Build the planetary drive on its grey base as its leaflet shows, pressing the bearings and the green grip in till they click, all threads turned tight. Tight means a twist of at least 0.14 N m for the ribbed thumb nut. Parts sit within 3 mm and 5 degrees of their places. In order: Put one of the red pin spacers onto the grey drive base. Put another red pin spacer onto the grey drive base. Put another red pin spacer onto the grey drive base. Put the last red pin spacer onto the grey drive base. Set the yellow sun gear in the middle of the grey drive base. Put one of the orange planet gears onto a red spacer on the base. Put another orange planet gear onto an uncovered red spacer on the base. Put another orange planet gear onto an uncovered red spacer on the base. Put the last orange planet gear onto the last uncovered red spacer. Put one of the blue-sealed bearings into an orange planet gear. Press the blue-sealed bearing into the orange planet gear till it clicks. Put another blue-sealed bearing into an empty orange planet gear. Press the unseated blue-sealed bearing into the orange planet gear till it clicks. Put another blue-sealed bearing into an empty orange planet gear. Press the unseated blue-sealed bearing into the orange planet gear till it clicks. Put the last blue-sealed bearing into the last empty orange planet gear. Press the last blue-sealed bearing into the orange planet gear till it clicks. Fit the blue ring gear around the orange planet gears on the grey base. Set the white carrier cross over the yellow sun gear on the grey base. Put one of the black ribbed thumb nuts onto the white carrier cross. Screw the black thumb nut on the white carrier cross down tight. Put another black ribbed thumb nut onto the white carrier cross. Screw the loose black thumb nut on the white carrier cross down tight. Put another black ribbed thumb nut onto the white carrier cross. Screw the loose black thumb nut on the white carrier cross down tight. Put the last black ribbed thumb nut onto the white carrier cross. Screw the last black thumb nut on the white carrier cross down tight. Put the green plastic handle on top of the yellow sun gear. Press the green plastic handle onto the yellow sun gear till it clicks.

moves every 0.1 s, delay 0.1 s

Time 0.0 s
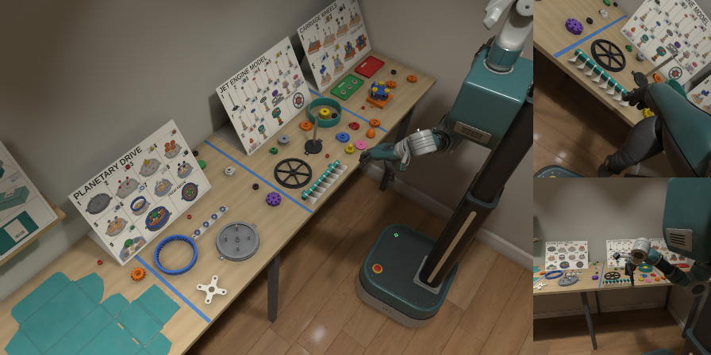C552 R594803495500600501417500556096t515488623i521606624m504606625r487607622l472604602e664799531

hold
Rm500498500
Ri498500500m500481499r500489501l500498501
Ri496500500m500456485r500458494l502476507
Ri495500500m502444462r502436467l506446496
Rm502458456r503448447l507438468
Ri498500500m502481468r502475456l504462454
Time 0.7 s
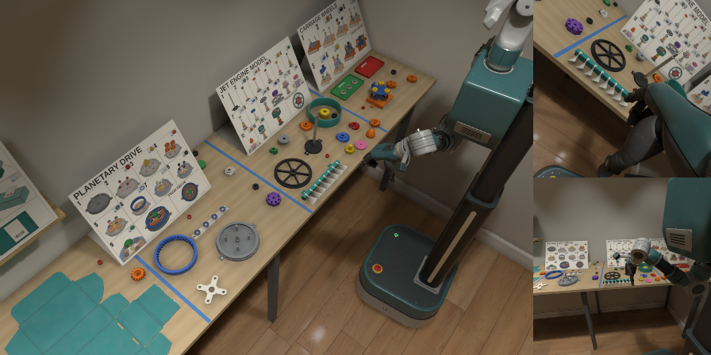C552 R594803495500600501417500556081t515488623i517606624m504562610r488564614l474578609e664799531

Rl502488462
Rm500499494l500500484
Ri500499500m500500495r500501495l501500494
R499501503500498500500t500506501i499494501
R498504507500496500500t500511501i499489501e497501515
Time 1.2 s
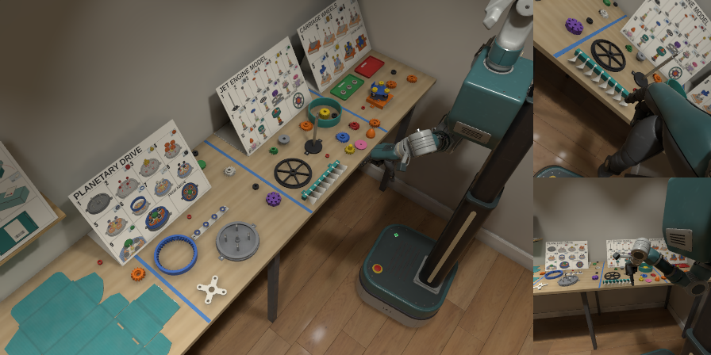C552 R594803495500600500417500555071t515488623i516604624m506543575r490539568l479539560e664799531

R496506512500490500500t500512501i500485498e492501532
R494506516500481500500t500511499i500486493e487498550
R493507519500472500500t500511494i500487486e490495559
R492507520500466500500t500513486i501489485e498493561
R491507520499463500500t500511484i501490490e501490559
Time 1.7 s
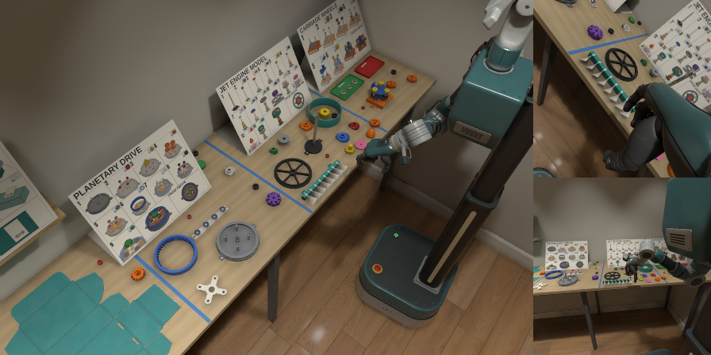C552 R591807503500600501403500525040t515507621i515581615m506543574r490540566l479539559e660799550

R489506520499462500500t501509488i502490496e501485558
R487505520499461500500t501510494i501494499e502483550
R486504519499461500500t501510498i501495500
R485504518499461501500t500502499i501496499
R484504518499462501500t500504498i501492497m500500497r500500497l500501498
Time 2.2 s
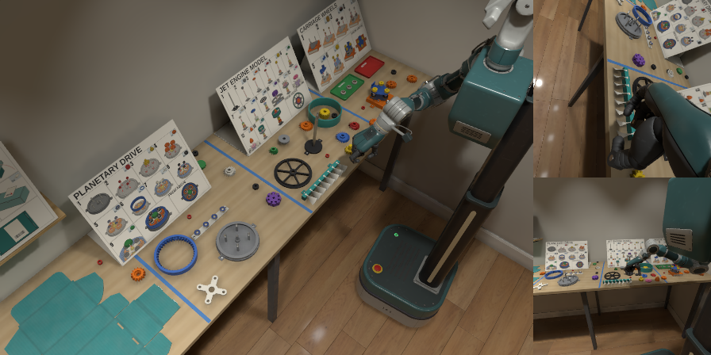C552 R584810514500600501410501456018t517523607i517570608m506543574r490540566l479539559e659791579

R480503521500465500500t500499500i500499500m500500501r500501500l500500501
R474502524500470500500t500503500m500500501l500500501
R467502528499479500500t500502500i500499500m500500501r500501500l500500501
R463503531t501508498i501492497m500500497r500500497l500500498
R462509531t501501500i500501500m500501500r500499500l501500500
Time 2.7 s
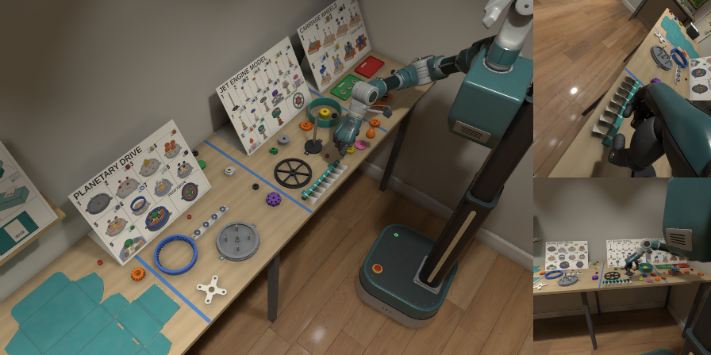C552 R572811526500600501443500418015t517525606i518567607m506543574r490541566l479539560e649776594

R464518528m500500501l500500501
R473526521r500500502
R486531510t500498501m500500501
R496529503
R500521499
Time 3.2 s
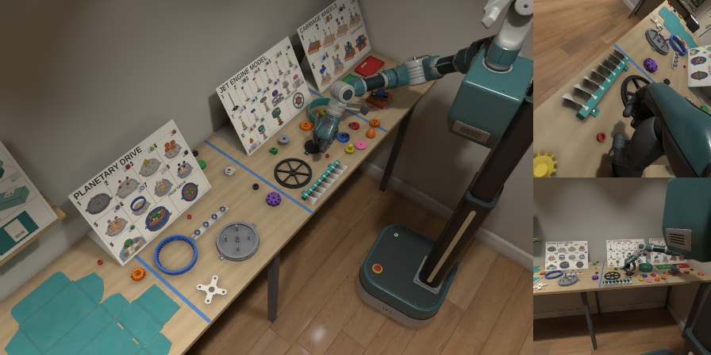C552 R556823539501600500445500417014t517526606i518568607m506543574r490540566l478539560e643774592

R501511499
R501504499
hold
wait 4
R500499498
hold
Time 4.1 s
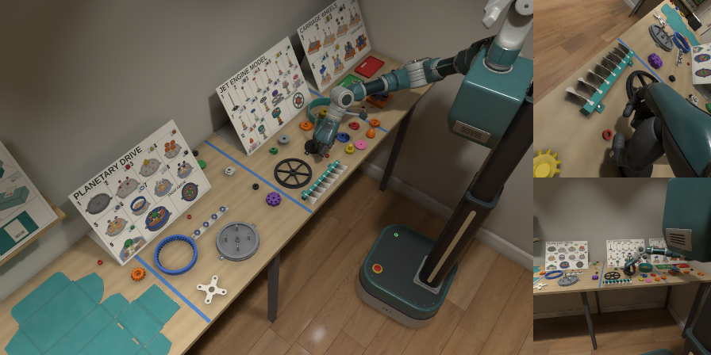C552 R557828539500600500444500417015t517526607i518568607m506544574r490540566l478539560e643776590

hold
R501501499
R502506500
R503512502
R503517504
R503520504
R502517502
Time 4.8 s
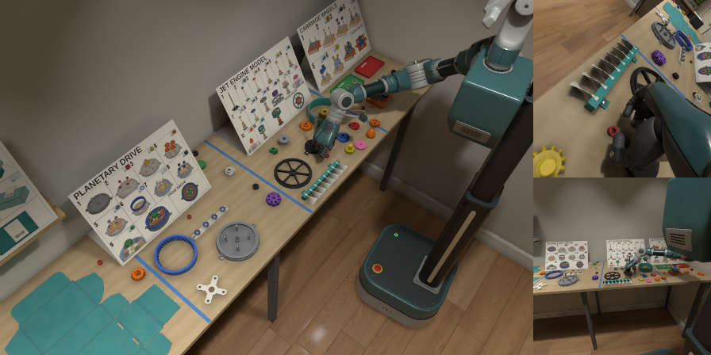C552 R557832540500600500445500417015t517526607i518568607m506544574r490540566l478539560e645777589

R501511500
R501505499
hold
hold
R500500499t500503500i500498501
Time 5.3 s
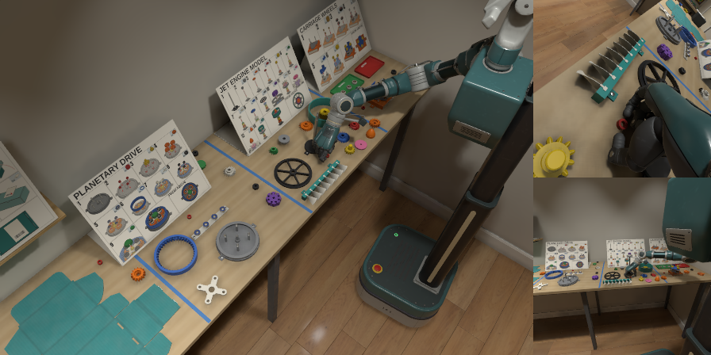C552 R558838541500600500444500417015t517526607i518568607m506544574r490540566l478539560e646779588

Rt500505500i500496501
hold
Ri500495500
Rt500502500i500495500
Ri501495500
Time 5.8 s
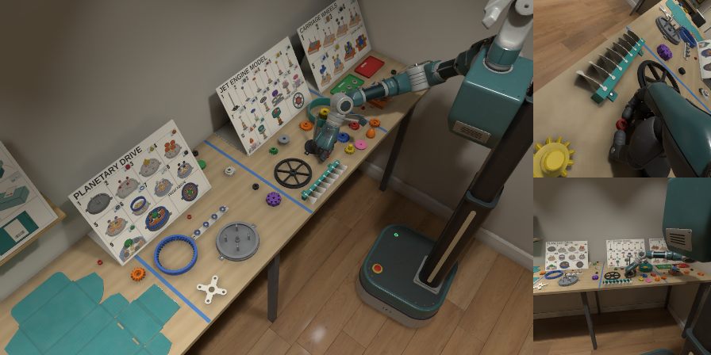C552 R558838541500600500445500417008t517531607i518563608m506543574r490540566l478539560e645779588

Rt500502500i500495500
Rt500503500i500495500
Rt500500499i500499499
Rt501502498i501498498m500500498r500500498l501500498
Ri501497498m500500497r500500497
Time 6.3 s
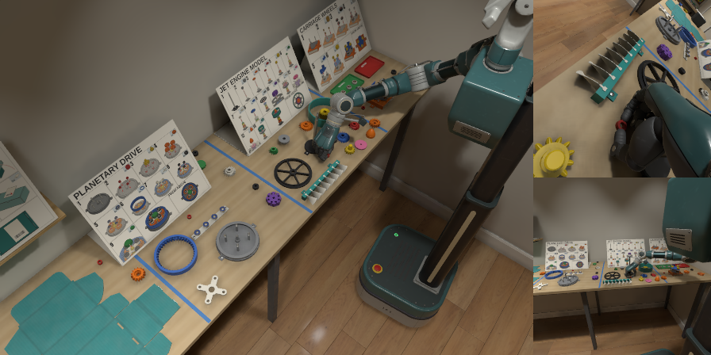C552 R558838541500600500444500417005t517532607i518559608m506543574r490540566l478539560e645779588

Rt500504499m500500497l501500497
Ri500496499m500500497r500500497
Rm500500497r500500497l501500497
Rm500500497r500500497
Rm500500497r500500497l500500498
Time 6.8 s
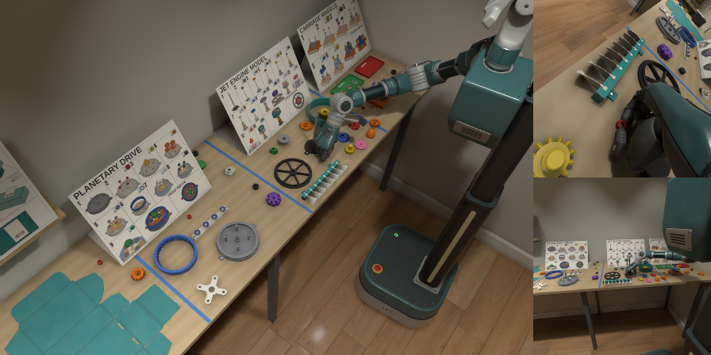C552 R558838541500600500444500417003t517533606i518559608m506544569r490540562l479539556e645779588

R500497499m500500497l500500498
R500493499
R500488499m500501498r500501498l500501498
R500485498
R501480498
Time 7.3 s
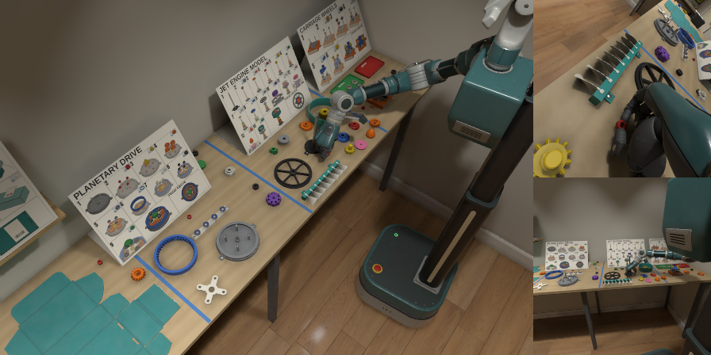C552 R558834541500600500444500417004t517533607i518559608m506544565r490540559l479540553e645778589

R501475498i501496498m500500499r500502499l500501499
R500467499500499500500
R500459499
R500449499500497500500
R500441499500496500500
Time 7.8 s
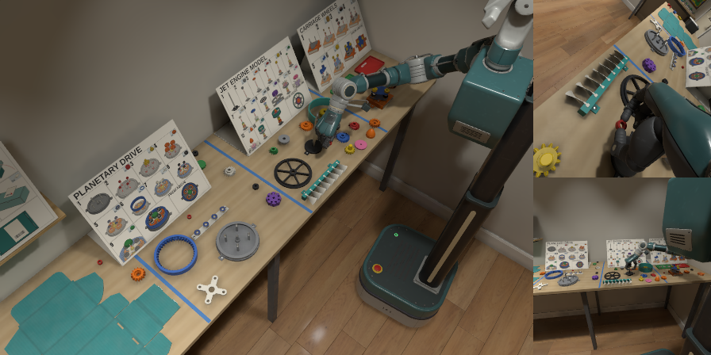C552 R558817541500600500445500416004t517533607i519559608m506544564r490542557l478541552e644774593

R500438499500495500500
R503440500500495499500
R513446510500495499500
R524455522500495500500
R535471533500495500500
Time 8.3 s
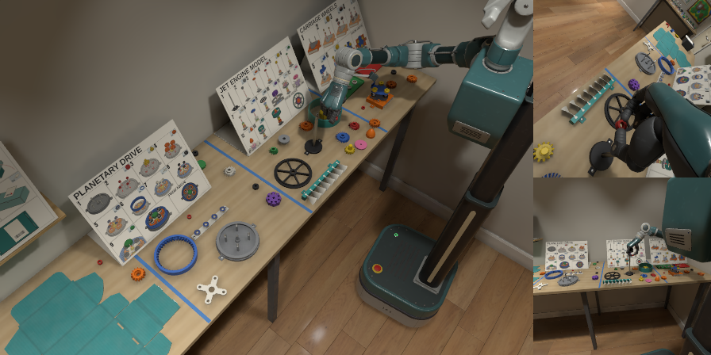C552 R561786545500600500453500412004t517533607i519559608m506544564r490542557l478541552e639762600

R541484539500495499500
R544494542500495499500e545492527
R544499542500495499500
R545501542500495499500
R544501541500495499500
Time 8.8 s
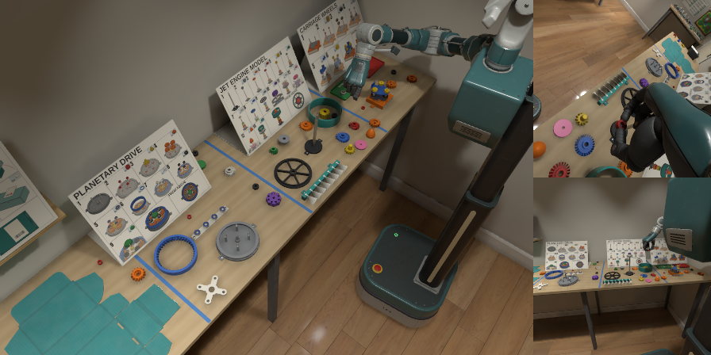C552 R584779566500600500461500408004t517533607i519559608m506544564r490542557l478541552e660757614

R540501537500496499500
R534501532500497500500
R525500523
R516500515
R507500506
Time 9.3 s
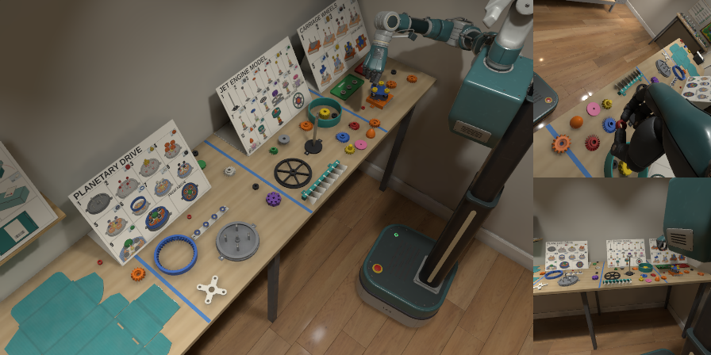C552 R602779584499600500466499406004t517533607i519559608m506544564r490542557l478541552e683752620

R502500501
hold
hold
hold
B500502500
B501506500
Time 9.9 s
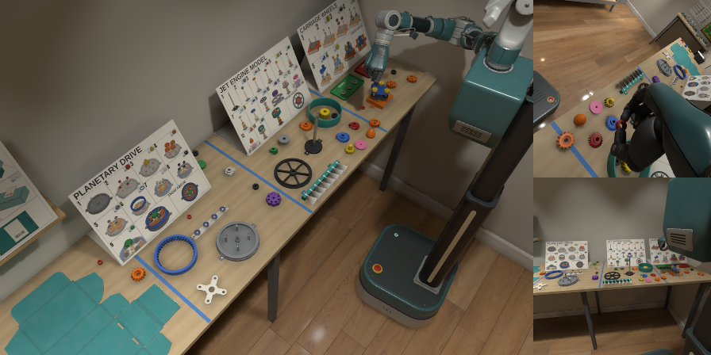C552 R603779585500600500466500406004t517533607i519559608m506544564r490542557l478541552e685752620

B502511500
B504516500
B504521500
B505525499
B506529499
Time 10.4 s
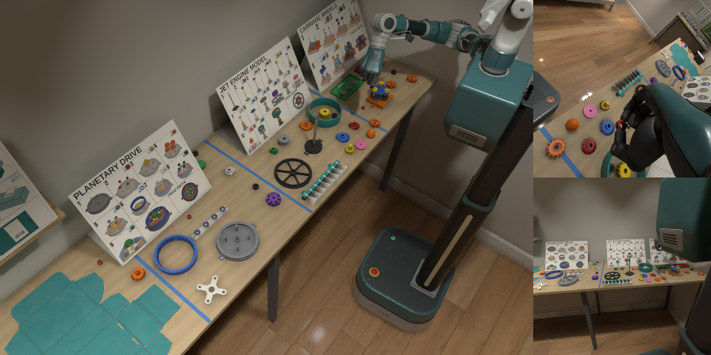C552 R597780579500600500466500406004t517533607i519559608m506544564r490542557l478541552e680752616

B507533499
B507537500
B508541500
B508545500
B509549499
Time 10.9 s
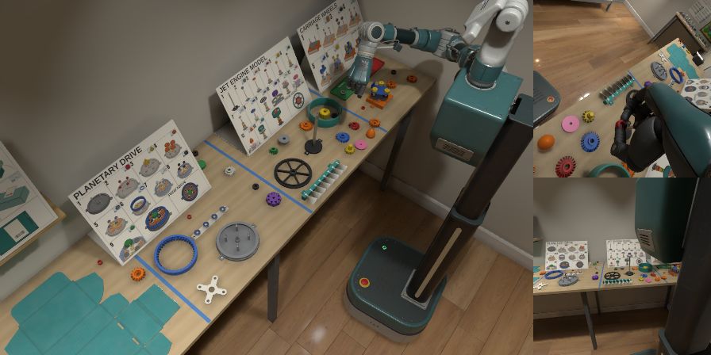C552 R585780567500600500466500406004t517533607i519559608m506544564r490542557l478541552e667752602

B510552499
B511555499
B511558499
B512561499
B513563499
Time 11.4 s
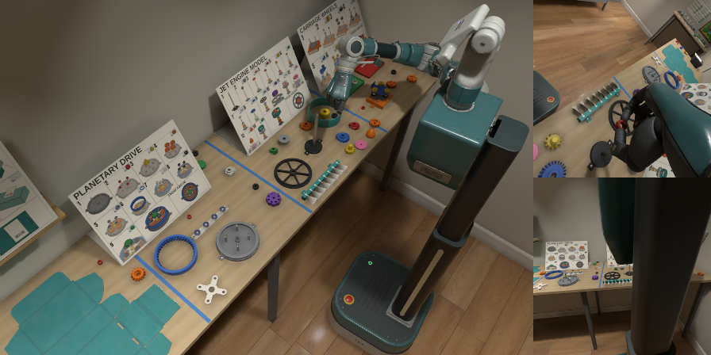C552 R563780544500600500466500406004t517533607i519559608m506544564r490542557l478541552e647752582

B513565500
B513568499
B513570499
B514571499
B514572499
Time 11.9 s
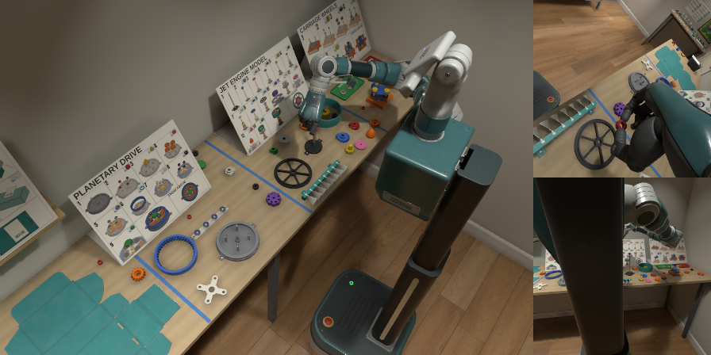C552 R537779518500600500466500406004t517533607i519559608m506544564r490542557l478541552e622752556

B515573499
B515574499
B515575499
B514575499
B514575499
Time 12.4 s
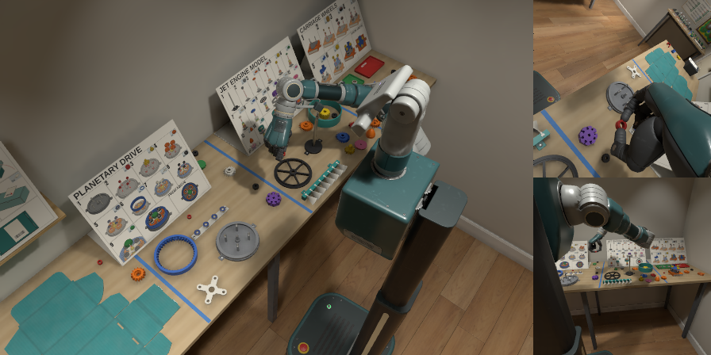C552 R511780493500600500465500406004t517533607i519559608m506544564r490542557l478541552e594752527

B514574499
B514574499
B514572499
B514571499
B514570499
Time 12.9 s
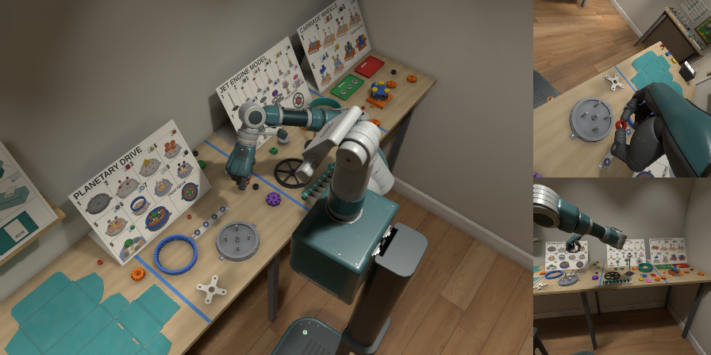C552 R483779464500600500465500406004t517533607i519559608m506544564r490542557l478541552e565752498

B514568499
B513566499
B512563499
B512561500
B512558500
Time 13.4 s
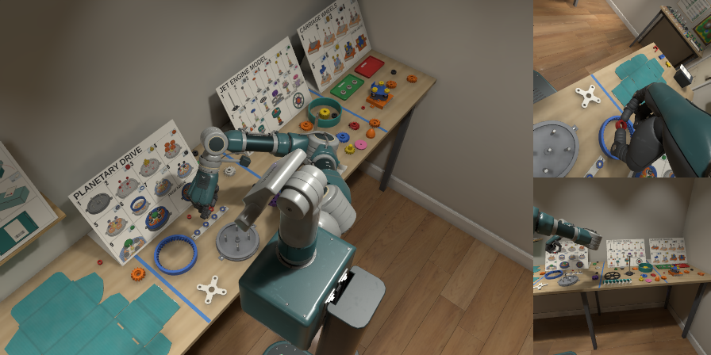C552 R456780439500600500465500406004t517533607i519559608m506544564r490542557l478541552e539752473

B511556499
B510552499
B509549499
B508545500
Rt501503498 B508541499
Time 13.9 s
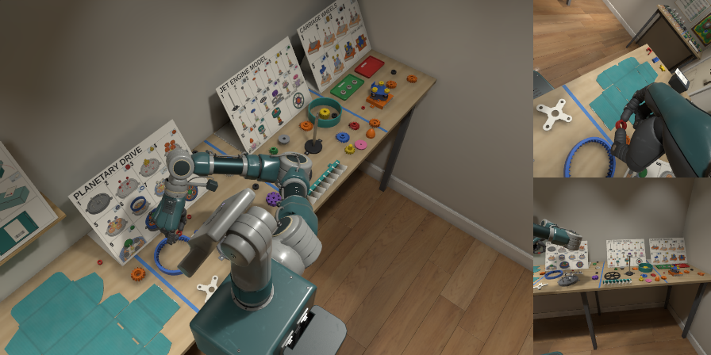C552 R435779418500600500464500407004t517533607i519559608m506544564r490542557l478541552e518752452

B507537499
B507534499
B506530500
B505525500
B504520500
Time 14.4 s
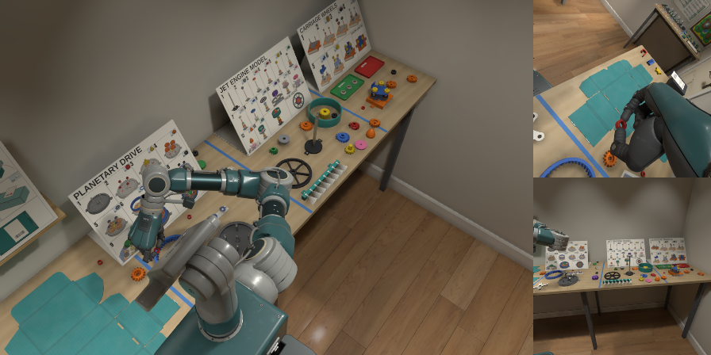C552 R420780403500600500464500407003t518533606i519559608m506544564r490542557l478541552e504752438

B503516500
B502511500
B501507500
hold
hold
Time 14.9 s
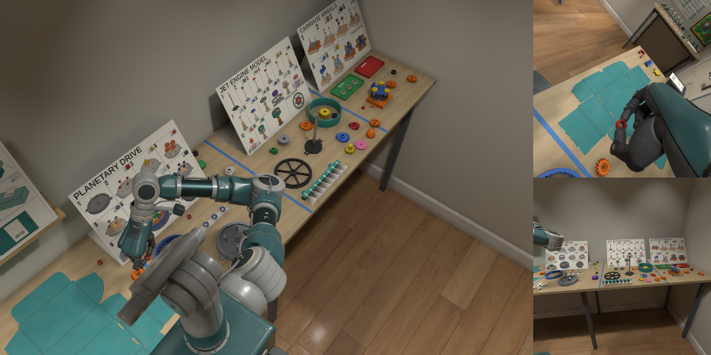C552 R415779399500600500464500407003t518533606i519559608m506544564r490542557l478541552e498751432

hold
hold
hold
R506499503
R514499511
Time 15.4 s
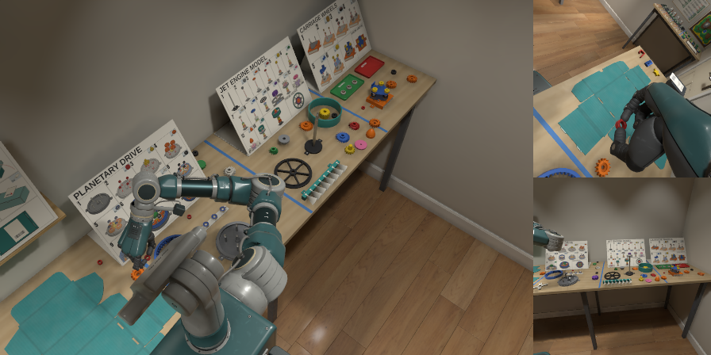C552 R415780399500600500464500407003t518533606i519559608m506544564r490542557l478541552e498752432

R525500522500499500500
R534500531500497500500
R540500538500495500500
R544499541500494500500
R546500543500494499500
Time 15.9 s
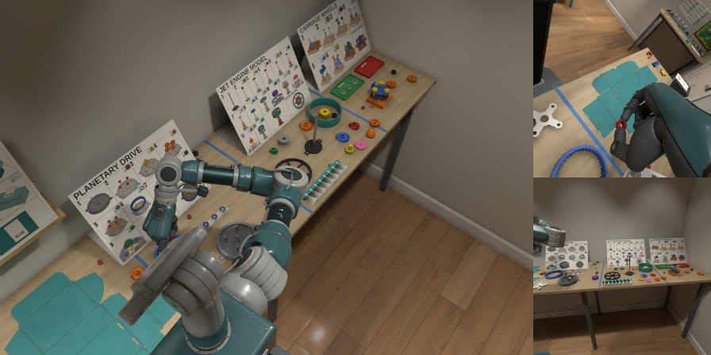C552 R432780415499600500469500405003t518533606i519559608m506544564r490542557l478541552e513745432

R546501543500494499500
R545504543500494500500
R544509541501494500500
R539523536501494499500
R531537529501494499500
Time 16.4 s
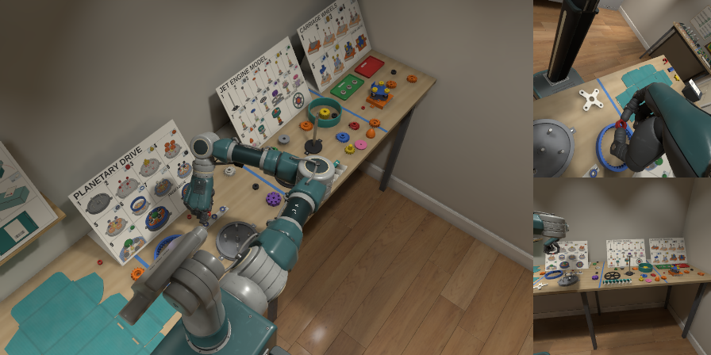C552 R457783438499600500480500402003t518533606i519559608m506544564r490542557l478541552e530732430

R518552516500494500500t500502500i501495498
R506560504501494500500e490522500
R500559498501495499500
R499550497501496500500
R500537497
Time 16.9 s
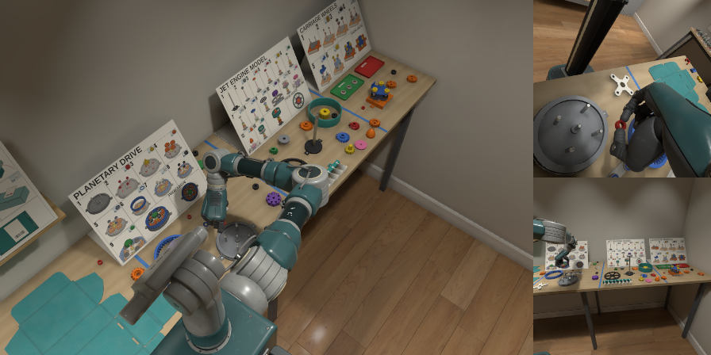C552 R463811445500600500490500401004t518533607i519558608m506544564r490542557l478541552e528739429

R501524498
R501511498
hold
R499499499
hold
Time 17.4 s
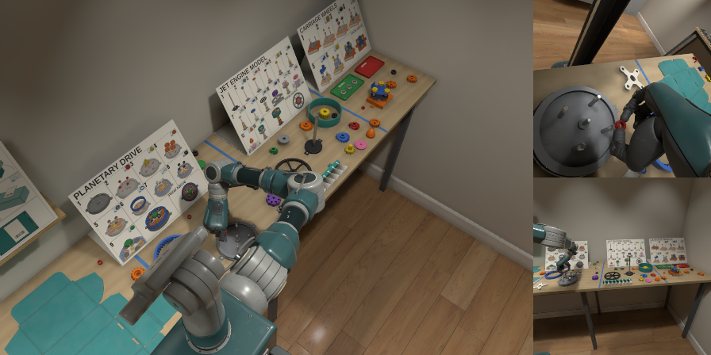C552 R463820444500600500491500400004t518532607i519558608m506544564r490542557l478541552e525745428

R500500499
R501502498
R501504497
R500506497
R500506497
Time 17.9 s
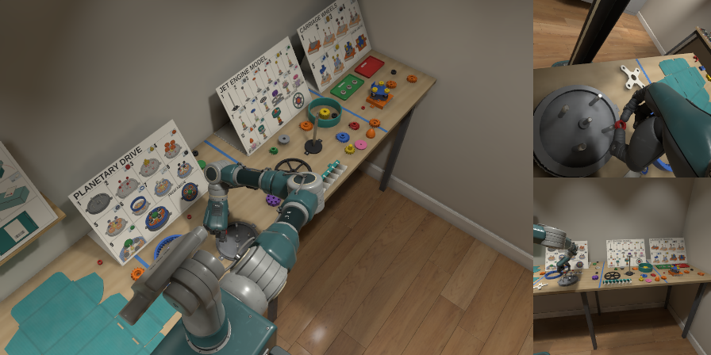C552 R463822444500600500491500400004t518532607i519558608m506544564r490542557l478541552e525746428

hold
hold
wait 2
R501500498
R501501498500500501500
R501502498
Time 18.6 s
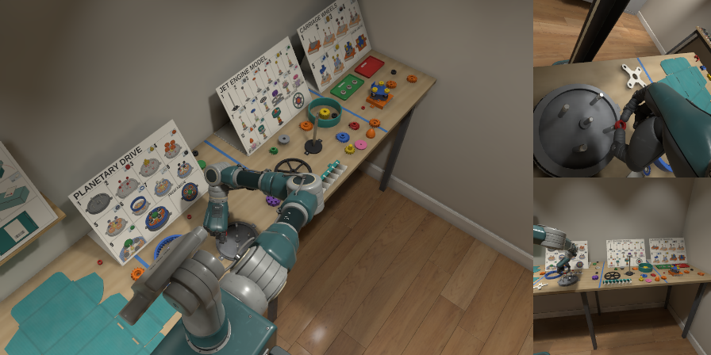C552 R463823444500600500491500400004t518532607i519558608m506544564r490542557l478541552e525746428

R501502499500500501500
R501503499
R500505499
R500510499
R500513499
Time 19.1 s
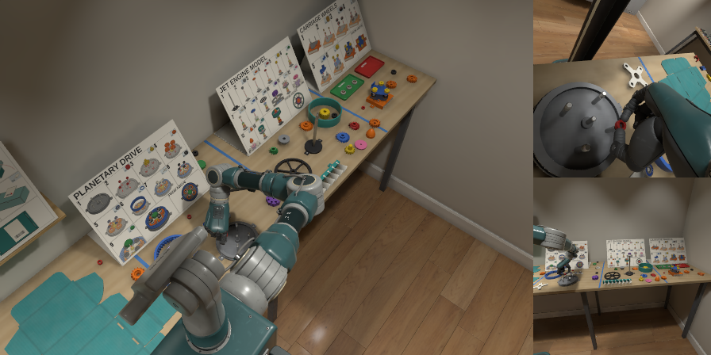C552 R463825444498600500491500400004t518532607i519558608m506544564r490542557l478541552e525747428

R500515498
R500515499
R500513499
R500510499
R501505498
